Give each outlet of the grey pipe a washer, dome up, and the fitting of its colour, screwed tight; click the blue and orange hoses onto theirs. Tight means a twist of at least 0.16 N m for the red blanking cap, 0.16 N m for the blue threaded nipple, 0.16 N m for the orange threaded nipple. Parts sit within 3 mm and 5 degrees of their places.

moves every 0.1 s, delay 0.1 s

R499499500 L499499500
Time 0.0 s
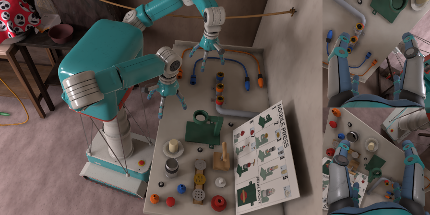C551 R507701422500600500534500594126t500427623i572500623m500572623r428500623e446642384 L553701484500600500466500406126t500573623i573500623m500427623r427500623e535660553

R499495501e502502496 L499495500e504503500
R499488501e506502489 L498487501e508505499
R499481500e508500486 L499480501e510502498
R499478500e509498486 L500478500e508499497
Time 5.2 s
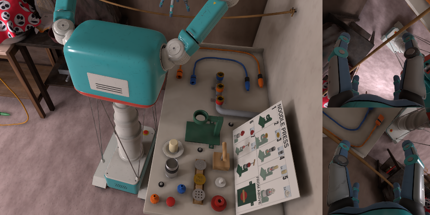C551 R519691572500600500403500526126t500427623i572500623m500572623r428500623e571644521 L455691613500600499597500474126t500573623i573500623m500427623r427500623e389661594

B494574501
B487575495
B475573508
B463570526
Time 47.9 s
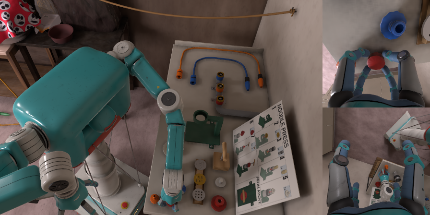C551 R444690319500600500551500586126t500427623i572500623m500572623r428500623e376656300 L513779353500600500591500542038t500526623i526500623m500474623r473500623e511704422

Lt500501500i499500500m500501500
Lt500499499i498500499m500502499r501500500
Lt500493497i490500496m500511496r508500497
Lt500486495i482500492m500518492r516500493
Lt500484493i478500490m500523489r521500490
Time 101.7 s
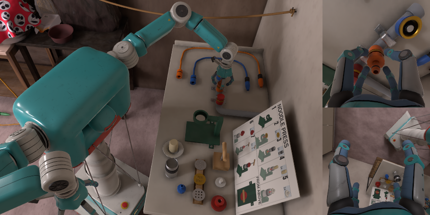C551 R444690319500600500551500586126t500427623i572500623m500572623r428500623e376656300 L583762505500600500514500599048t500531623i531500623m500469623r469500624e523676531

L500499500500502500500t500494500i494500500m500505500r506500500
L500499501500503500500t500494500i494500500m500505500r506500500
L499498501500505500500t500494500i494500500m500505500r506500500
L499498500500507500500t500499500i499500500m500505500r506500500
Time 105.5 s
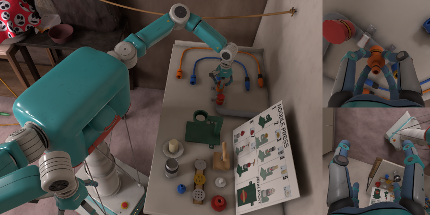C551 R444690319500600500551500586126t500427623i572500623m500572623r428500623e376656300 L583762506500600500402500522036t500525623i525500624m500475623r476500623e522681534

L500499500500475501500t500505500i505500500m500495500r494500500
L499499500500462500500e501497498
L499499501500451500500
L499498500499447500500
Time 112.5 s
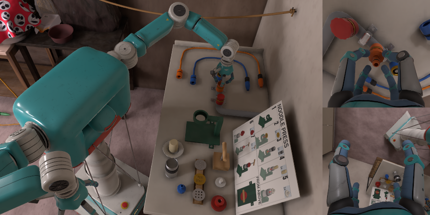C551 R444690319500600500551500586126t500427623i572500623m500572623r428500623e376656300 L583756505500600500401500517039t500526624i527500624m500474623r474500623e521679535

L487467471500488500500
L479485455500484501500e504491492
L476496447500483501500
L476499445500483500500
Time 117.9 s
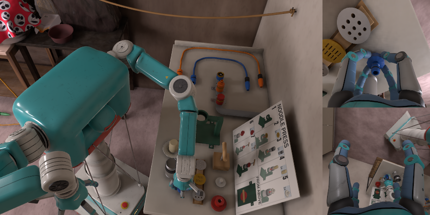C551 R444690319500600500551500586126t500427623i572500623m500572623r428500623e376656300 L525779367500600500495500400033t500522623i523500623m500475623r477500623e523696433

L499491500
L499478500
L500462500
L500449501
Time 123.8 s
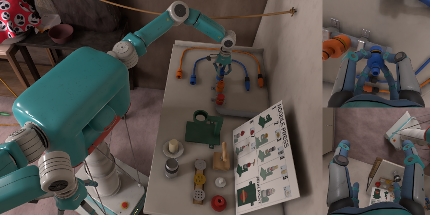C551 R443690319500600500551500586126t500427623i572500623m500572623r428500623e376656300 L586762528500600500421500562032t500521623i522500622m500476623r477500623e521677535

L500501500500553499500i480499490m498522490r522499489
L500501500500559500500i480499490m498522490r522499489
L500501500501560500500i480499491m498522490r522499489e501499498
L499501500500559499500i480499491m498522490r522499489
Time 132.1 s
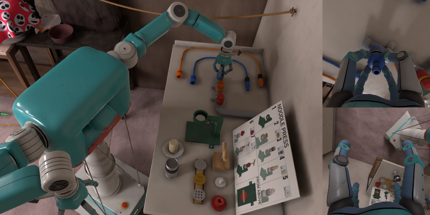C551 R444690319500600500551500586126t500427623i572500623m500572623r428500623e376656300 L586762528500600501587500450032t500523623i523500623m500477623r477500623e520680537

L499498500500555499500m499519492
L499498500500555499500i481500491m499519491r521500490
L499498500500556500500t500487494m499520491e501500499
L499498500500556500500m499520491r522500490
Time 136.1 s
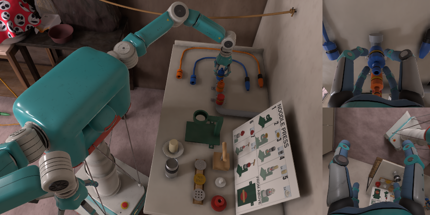C551 R444690319500600500551500586126t500427623i572500623m500572623r428500623e376656300 L586762528500600500574500567047t500530623i531500623m500470623r469500623e520679536

L500499501499445500500
L499499501500445501500
L499499500500448501500
L500498500500467500500
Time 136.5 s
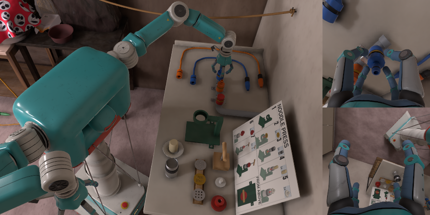C551 R444690319500600500551500586126t500427623i572500623m500572623r428500623e376656300 L586762528500600500502500600047t500530623i531500623m500470623r469500623e520678535

hold
hold
L499499500
Lt500496500i495500500m500505500r504500500
L499499500500501500500r505500500
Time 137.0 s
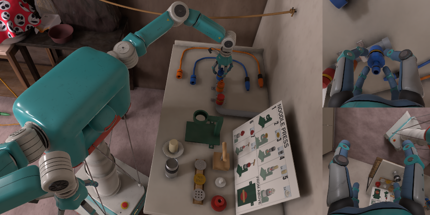C551 R444690319500600500551500586126t500427623i572500623m500572623r428500623e376656300 L586762528500600500483500598047t500530623i531500623m500470623r469500623e520678535

L500499501500502500500t500496500i494500500m500505500r505500500
L500499501500502500500t500496500i494500500m500506500r505500500
L499499500500502500500t500496500i494500500m500505500r505500500
L499499500500504500500t500496500i499500500m500501500r505500500
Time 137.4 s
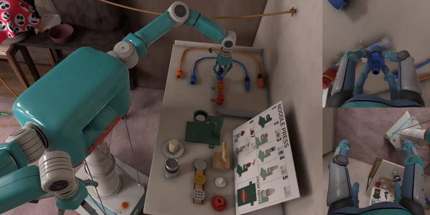C551 R444690319500600500551500586126t500427623i572500623m500572623r428500623e376656300 L586762528500600500485500599036t500525623i525500624m500475624r475500623e521678535

L500499500500508500500t500498499i495500498m500505498r504500498
L500499500500516500500t500493497i487500495m500513495r512500495
L499499500500525500500t500488494i480500490m500521490r519500491
L499498500500538499500i480500491m500520491
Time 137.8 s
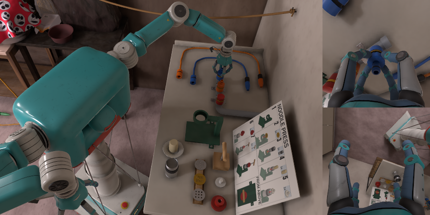C551 R444690319500600500551500586126t500427623i572500623m500572623r428500623e376656300 L586762528500600500503500600033t500523623i523500623m500477623r477500623e521678535

L499498501500549499500t500488495
L499498501500554500500r519500491
L500498500500555500500i480500491m500520491e501499498
L499498500500556499500t500488495r520500491
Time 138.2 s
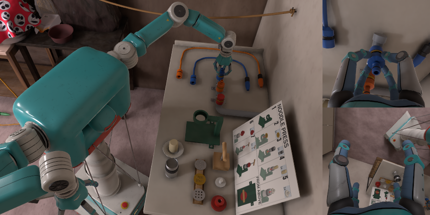C551 R444690319500600500551500586126t500427623i572500623m500572623r428500623e376656300 L586762528499600500569500573032t500523622i523500623m500477623r477500623e520679536

L499498500500555499500
L499498500501555499500t500487494i479500490m500521490
L499498500501555499500r520500490
L499498501500555499500r521500490
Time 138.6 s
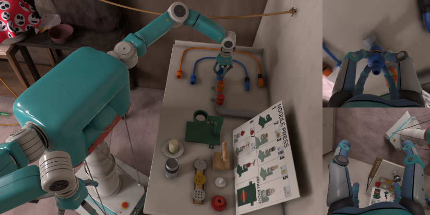C551 R444690319500600500551500586126t500427623i572500623m500572623r428500623e376656300 L586762528500600501600500499032t500523622i523500623m500477623r477500623e520679536

L499498501500555500500
L500498500500556500500
L499498500500555499500e500499500
L499498501500555499500
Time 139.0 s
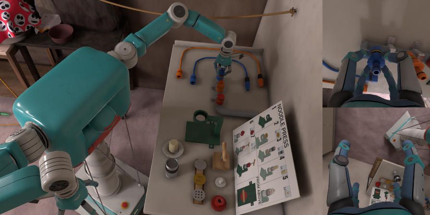C551 R444690319500600500551500586126t500427623i572500623m500572623r428500623e376656300 L586762528500600500567500426032t500523622i523500623m500477623r477500623e520680537

L500498500500555499500
L499498500500555499500
L499498501500556499500
L500498500500555500500
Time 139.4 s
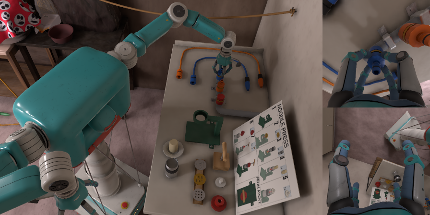C551 R444690319500600500551500586126t500427623i572500623m500572623r428500623e376656300 L586762528500600500491500400032t500523622i523500623m500477623r477500623e520680537

L499498500501555500500
L499498500500555499500
L499498501500555499500e500498500
L499498501500555500500
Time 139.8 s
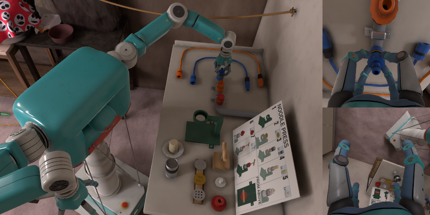C551 R444690319500600500551500586126t500427623i572500623m500572623r428500623e376656300 L586763528500600500421500438032t500523622i523500623m500477623r477500623e519681538

L499498500500552500500
L499498500500532500500
L499498501500512500500
hold
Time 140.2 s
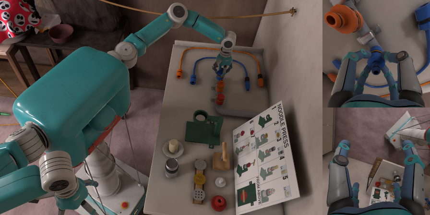C551 R444690319500600500551500586126t500427623i572500623m500572623r428500623e376656300 L586763528500600500400500493032t500523622i523500623m500477623r477500623e519681537

hold
L499498500500499500500t500490496i483500493m500516493r516500493
L499498500500498500500t500496499i494500498m500506498r506500498
L499498500500498500500t500501500i501500500m500499500r499500500
L499498501500496500500t500502500i502500500m500498500r498500500
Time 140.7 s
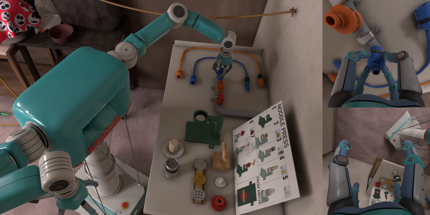C551 R444690319500600500551500586126t500427623i572500623m500572623r428500623e376656300 L586763528500600500400500492033t500523623i523500623m500477623r477500623e520681537

L500498501500487500500t500503500i503500500m500497500r497500500
L500498500500475500500t500504500i504500500m500497500r496500500
L500499500500461500500t500505500i506500499m500495500r495500500
L499499500499451500500i504500500r496500500
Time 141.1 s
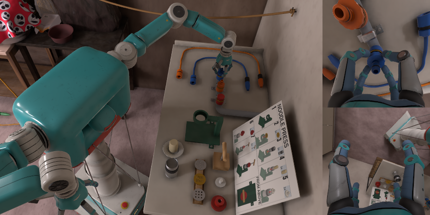C551 R444690319500600500551500586126t500427623i572500623m500572623r428500623e376656300 L586762528500600500404500473040t500527623i527500624m500474623r474500623e520681537

L499499500499446500500r497500500
L500498500500445500500i501500500
L500499500500445500500e502496497
L499499500500445500500
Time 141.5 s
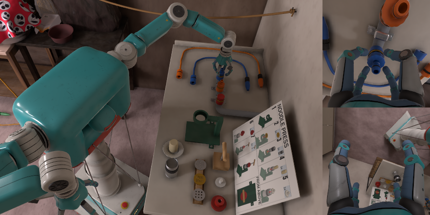C551 R444690319500600500551500586126t500427623i572500623m500572623r428500623e376656300 L586762528500600500450500413047t500530623i531500623m500470623r470500623e519681537

L499498500500446501500
L499499501499445501500
L500499501499445500500
L499499501500445500500
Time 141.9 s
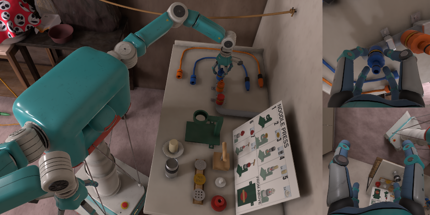C551 R444690319500600500551500586126t500427623i572500623m500572623r428500623e376656300 L586762528500600500530500405047t500530623i531500623m500469623r469500623e520680537

L499499500500446501500
L500499500500445501500
L500499500500445500500e501496497
L499498500500445500500
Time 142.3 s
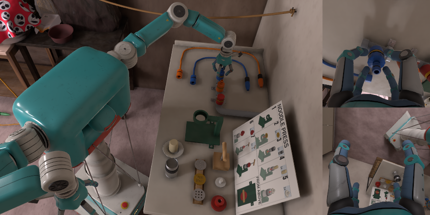C551 R444690319500600500551500586126t500427623i572500623m500572623r428500623e376656300 L586762528500600500590500456047t500530623i531500623m500469623r469500623e520680536

L499498500500446500500
L499499501500445501500
L500499501499444500500
L500499500499445500500
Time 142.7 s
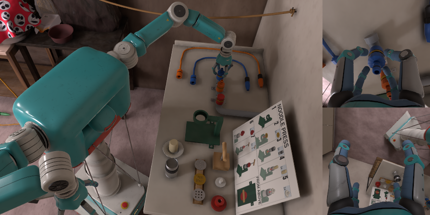C551 R444690319500600500551500586126t500427623i572500623m500572623r428500623e376656300 L586762528500600500593500536047t500530623i531500623m500469623r469500623e520679536

L499499500500445501500
L499499500500446501500
L500498500500446500500e501495497
L500498500500449500500
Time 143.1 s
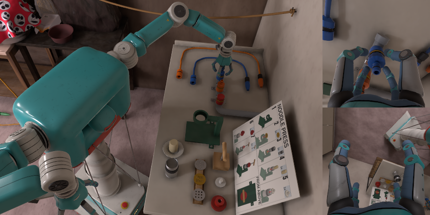C551 R444690319500600500551500586126t500427623i572500623m500572623r428500623e376656300 L586762528500600500537500593047t500530623i531500623m500469623r469500623e520679536

L500498500500467500500
hold
hold
hold
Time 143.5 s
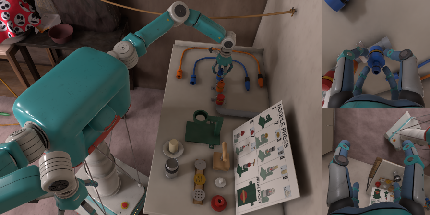C551 R444690319500600500551500586126t500427623i572500623m500572623r428500623e376656300 L586762528500600500488500599047t500530623i531500623m500469623r469500623e521678535

Lt500497500i496500500m500505500r504500500
L499499500500502500500t500496500i495500500m500506500r505500500
L499499500500503500500t500496500i495500500r505500500
L500499500500503500500t500496501i495500500m500506500r505500500
L500499501500504500500t500496501i495500500m500506500r505500500
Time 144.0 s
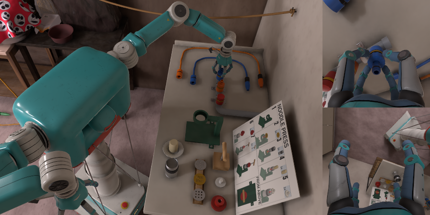C551 R444690319500600500551500586126t500427623i572500623m500572623r428500623e376656300 L586762528500600500491500600039t500527623i527500623m500474623r473500623e521678535

L499499501500507500500t500495500i495500500m500503500r505500500
L499499501500515500500t500498499i498500499m500503498r502500499
L499499500500526500500t500493497i490500496m500512495r510500496
L499499500500540500500t500488495i483500492m500520491r518500492
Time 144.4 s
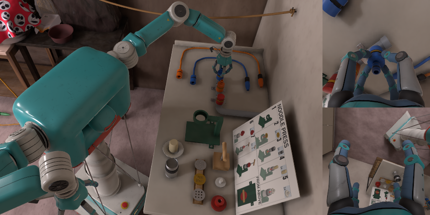C551 R444690319500600500551500586126t500427623i572500623m500572623r428500623e376656300 L586762528500600500504500600035t500524624i524500624m500476624r476500624e521678535

L499499501500552499500t500485492i479500489m500524488r522500489
L499498501500558499500t500485493i479500490m500522489
L500498501500559500500m500522489r521500490
L500498501500559500500i480500491
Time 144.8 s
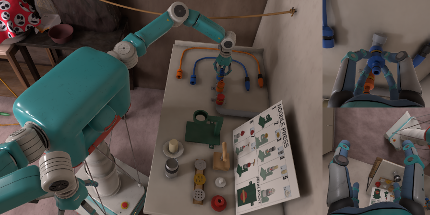C551 R444690319500600500551500586126t500427623i572500623m500572623r428500623e376656300 L586763528500600500569500573032t500523623i523500622m500478623r477500623e520679536

L499498500500559499500e500499500
L499498500500558499500
L500498500500559499500
L500498500500559499500
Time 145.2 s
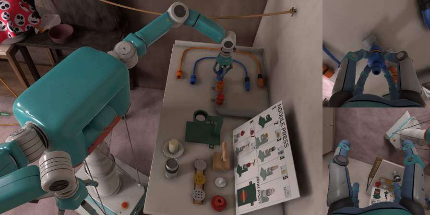C551 R444690319500600500551500586126t500427623i572500623m500572623r428500623e376656300 L586763528500600500600500494032t500523623i523500623m500478623r477500623e520679536

L499498500500559499500
L499498500500559499500
L500498500500559499500
L499498500500560499500e500499500
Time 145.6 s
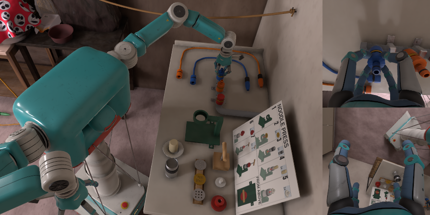C551 R444690319500600500551500586126t500427623i572500623m500572623r428500623e376656300 L586763528500600500559500419032t500523623i523500623m500478623r477500623e520680537

L499498500500559499500
L500498500500559499500
L499498500500559499500
L499498500500560499500
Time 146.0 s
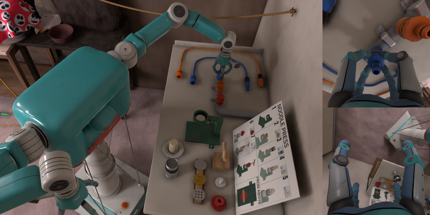C551 R444690319500600500551500586126t500427623i572500623m500572623r428500623e376656300 L586763528500600500476500403032t500523623i523500623m500478623r477500623e520681537

L499498500501559500500
L499498500501560500500
L499498500500556500500
L499498500500537500500e500498499
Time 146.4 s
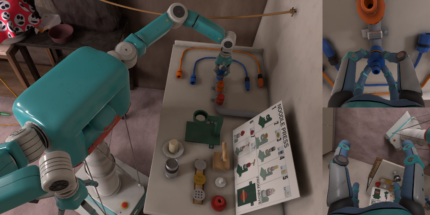C551 R444690319500600500551500586126t500427623i572500623m500572623r428500623e376656300 L586763528500600500410500456032t500523623i523500623m500478623r478500623e519682538

L499499500500515500500
Li478500489r519500490
hold
Lt500489496i483500493m500517493r515500494
L499498500t500496498i494500498m500506498r505500498
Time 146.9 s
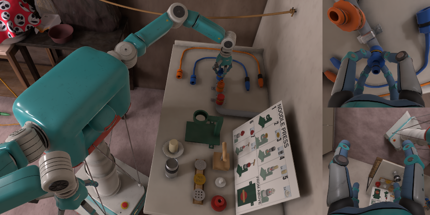C551 R444690319500600500551500586126t500427623i572500623m500572623r428500623e376656300 L586763528500600500401500485032t500523623i523500623m500477623r478500622e520681537

L499497500t500501500i501500500m500499500r499500500
L499497500t500502500i502500500m500498500r498500500
L500494500t500503500i503500500m500497500r497500500
L500486500t500504500i504500500m500497500r497500500
L498477500t500512500i511500500m500488500r488500500
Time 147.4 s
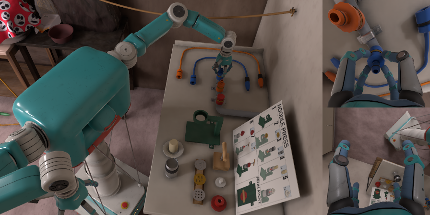C551 R444690319500600500551500586126t500427623i572500623m500572623r428500623e376656300 L586762528499600500401500486038t500525623i526500623m500474624r475500623e519681537

L491467498t500512500i512500500m500488500r487500500
L483461496
L473465492
L466474489
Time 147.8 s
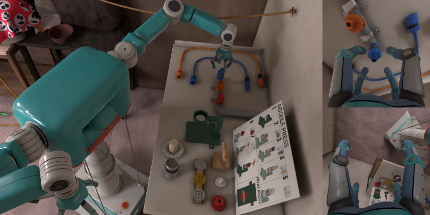C551 R444690319500600500551500586126t500427623i572500623m500572623r428500623e376656300 L583749527500600500401500487061t500538623i537500623m500463624r463500623e514676541

L469482490
L478488493
L489494496
hold
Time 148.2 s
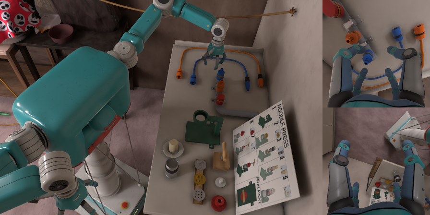C551 R444690319500600500551500586126t500427623i572500623m500572623r428500623e376656300 L570741522500600500401500487063t500539623i539500623m500462624r461500623e504673548

hold
hold
hold
B500500501
B496500510
